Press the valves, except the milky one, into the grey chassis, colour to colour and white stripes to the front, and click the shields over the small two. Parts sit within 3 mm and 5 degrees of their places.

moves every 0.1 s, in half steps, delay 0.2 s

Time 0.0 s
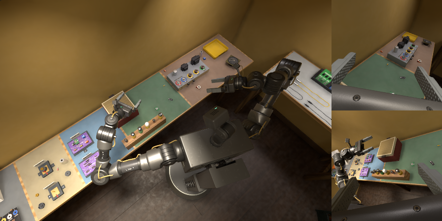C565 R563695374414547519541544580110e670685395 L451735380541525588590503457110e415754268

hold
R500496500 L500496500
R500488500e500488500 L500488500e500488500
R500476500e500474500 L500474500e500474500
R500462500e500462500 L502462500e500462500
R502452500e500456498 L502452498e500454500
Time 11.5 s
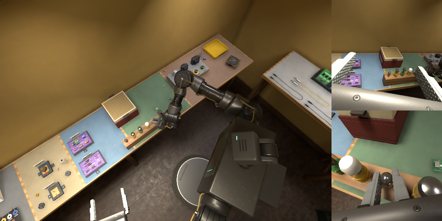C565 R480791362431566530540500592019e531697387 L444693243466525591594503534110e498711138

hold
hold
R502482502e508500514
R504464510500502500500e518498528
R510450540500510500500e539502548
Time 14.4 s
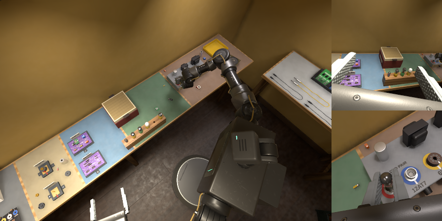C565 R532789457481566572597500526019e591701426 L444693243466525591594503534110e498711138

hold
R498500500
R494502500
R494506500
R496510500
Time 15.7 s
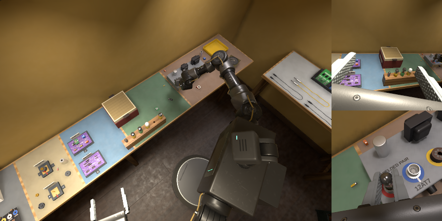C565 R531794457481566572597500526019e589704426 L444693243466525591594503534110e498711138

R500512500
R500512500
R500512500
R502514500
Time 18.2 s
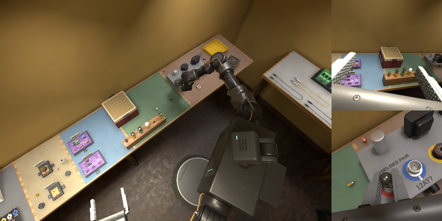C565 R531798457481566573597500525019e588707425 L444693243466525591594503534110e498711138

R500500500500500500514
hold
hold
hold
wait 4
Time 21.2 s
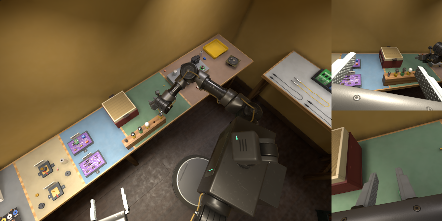C565 R476779397452565559578501562033e537697396 L444693243466525591594503534110e498711138

R447484399500480502500
R453484397500480502500e463492438
R457484395500480502500e459476426
R459484392502482502500e461470418
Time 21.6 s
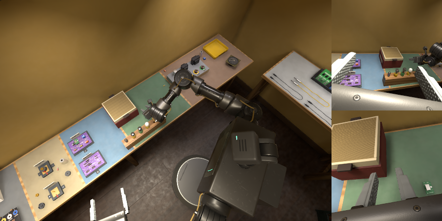C565 R463776377444564553569500573033e529696384 L444693243466525591594503534110e498711138

R463484390502480500500e465480422
R465486390500480500500e471490430
R469496390500480500500e477502432
R467498392500482502500e479510432
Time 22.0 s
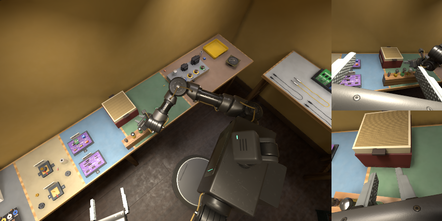C565 R455772356437563545558500581033e521692369 L444692243466524591594503534110e499711138

R469516392500482502500e483530436
R469530398500482502500
R475544420500484502500
R483554444500488502500e498560476
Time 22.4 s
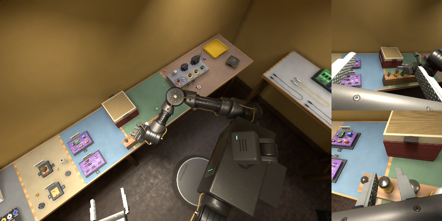C565 R448773333431563537547500588033e516695355 L444692243466525591594503534110e498711138

R492550472e504566498
R498540490e506556506
R500520502e504528510
hold
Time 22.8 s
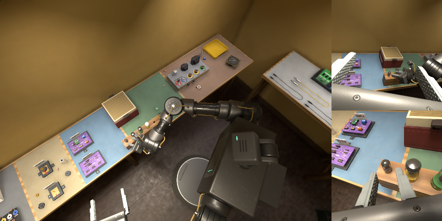C565 R444783320428562531540500592033e515706348 L444693242466524591594502534110e498711138

hold
hold
hold
R486506506500500498500
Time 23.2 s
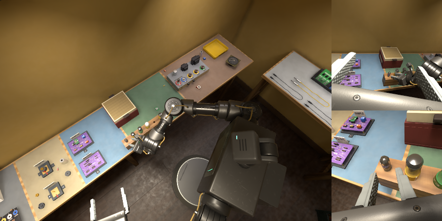C565 R444785321428562531540501592033e516709349 L444693243466525591594503534110e498711138

R470514512
R462518516500500498500
R462518514e502518496
R466518514e504524502
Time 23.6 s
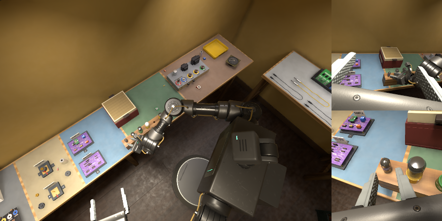C565 R441787322428562531540500592033e516710349 L444693243466525591594503534110e498711138

R474516512e504522500
R482512510
R488508506
hold
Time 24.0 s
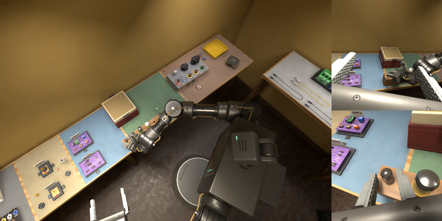C565 R434790325429563531540500592033e516713348 L444693243466525591594503534110e498711138

R498500500
hold
R500500500500500500467
hold
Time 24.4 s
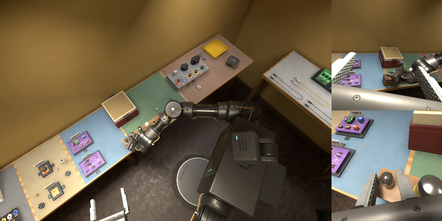C565 R433791325429563531540500592033e516714347 L444693243466525591594503534110e498711138

hold
hold
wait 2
R502480502
R502458504
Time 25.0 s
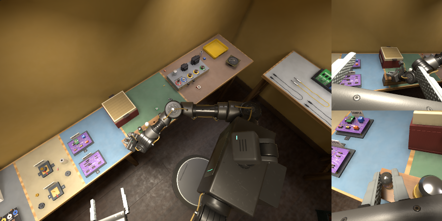C565 R433791325429563531540500592019e516714347 L444693243466525591594503534110e498711138

R506428510
R516410520500498500500
R530406540500496500500
R545418559500492500500
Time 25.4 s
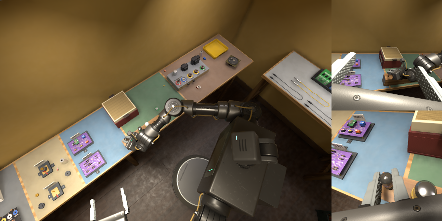C565 R433784326429563531540500592019e516710350 L444693243467525591594503534110e498711138

R557442577500490500500
R565462587500490498500
R569482591500490498500e557464611
R571496591500488500500
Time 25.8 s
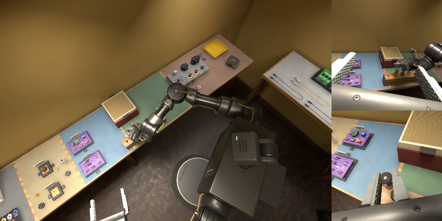C565 R441768336427562527535500594019e520697368 L444693242467524591594502534110e498711138

R573506591500488500500
R573512591500488500500
R571512593500488500500
R571514593498488500500
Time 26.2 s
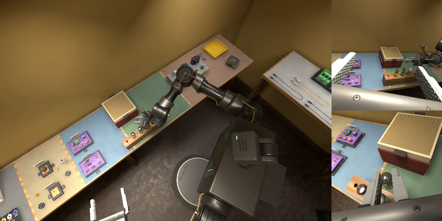C565 R456766354425563522528500596019e533693391 L444693243467524591594503534110e498711138

R571512591498488500500e617504593
R571514589500488500500e621508581
R569512587500488500500
R571512589500488500500
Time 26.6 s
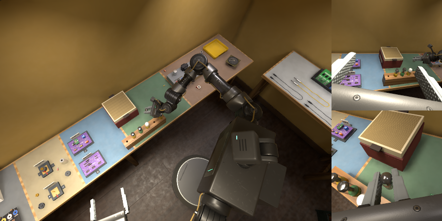C565 R470768373424563515520500598019e555694412 L444693243467525591594503534110e498711138

R571514589500488500500
R571514591500488500500
R569512591500488500500
R571512591500490500500e610502517
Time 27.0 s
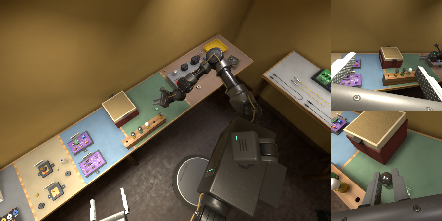C565 R484771391423563509512500599019e582697424 L444693243467525591594503534110e499711138

R571514589500490500500
R571514589500488500500
R571514591500488500500
R571512591500488500500
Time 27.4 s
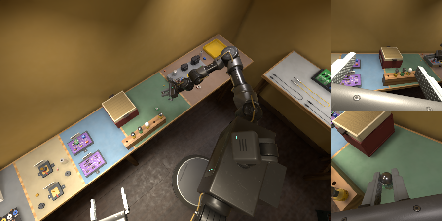C565 R499773410422563503504500600019e604698428 L444693243467525591594503534110e498711138

R571512591500490500500
R571514589500490500500
R571516589500488500500
R571516589500488500500
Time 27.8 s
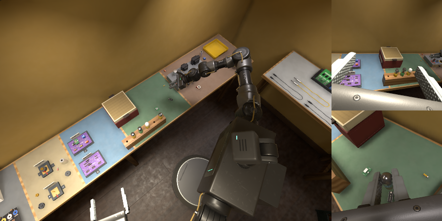C565 R513776428422563496496500600019e621700427 L445693243467525591594503534110e498711138

R569520587500490500500
R567526587500490498500
R561530579500490498500
R555536569502492500500
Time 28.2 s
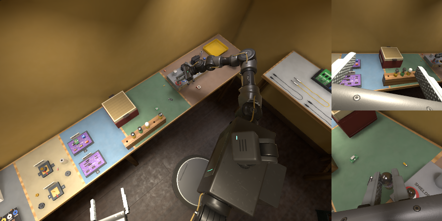C565 R528780446423563490488500599019e629701426 L444693243466525591594503534110e498711138

R541540552502494500500
R528542536500496500500
R514536520500498500500
R506528506
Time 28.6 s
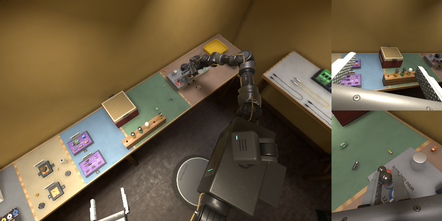C565 R539787460424563486482500598019e626705426 L444693243466525591594503534110e498711138

R502516500
hold
hold
hold
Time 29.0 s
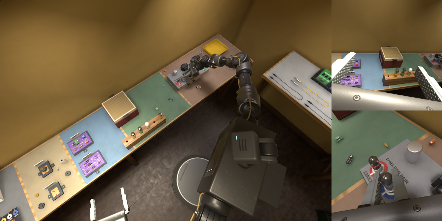C565 R541793463424563485480500598019e623709426 L444693243466525591594503534110e498711138

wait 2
R500502500
R500506500
R498510500
R498512500
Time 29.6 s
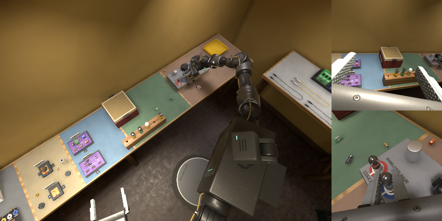C565 R541793463424563485481500598019e623709426 L444693243466525591594503534110e498711138

R500512500
R502512500
R502512500
R500512500
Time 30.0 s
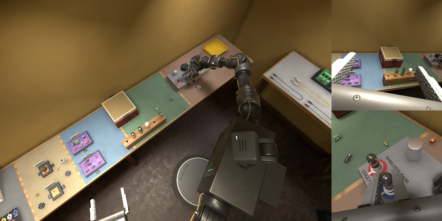C565 R541795463424563485481500598019e622710426 L444693243466525591594503534110e498711138

R500512500
R500514500
R500518500
R500520500
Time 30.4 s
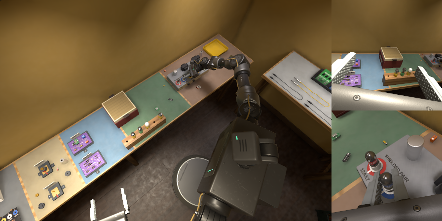C565 R541797463423563485481500598019e621712426 L445693242466524591594503534110e498711138

R500524500
R500526500
R500528500
R500532500
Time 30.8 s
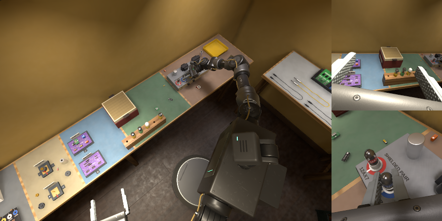C565 R541798463423562485481499598019e620714426 L445693242466524591594503534110e498711138

R500538500
R500542500
R498508508498500500500
hold
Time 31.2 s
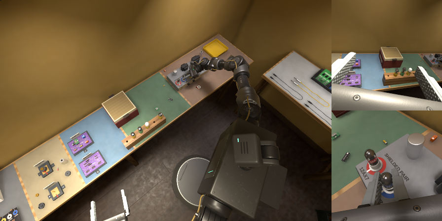C565 R541798463422561486481499598019e620715426 L445693241466524591594503534110e498711138

R496508508500500498500
hold
hold
hold
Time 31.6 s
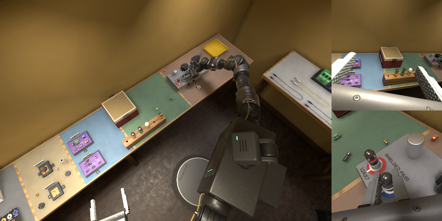C565 R541798463423562484480500598019e620714426 L445693242466524591594503534110e498711138

R498504504500500500500
hold
hold
hold
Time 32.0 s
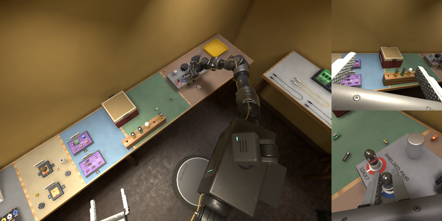C565 R541798463423562484480500598019e620714426 L444693242466524591594503534110e498711138

R498504504500500500514
hold
hold
hold
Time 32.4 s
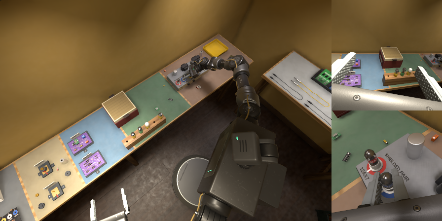C565 R541798463423562484480501598019e620714426 L445693242466524591594503534110e498711138

hold
hold
hold
hold
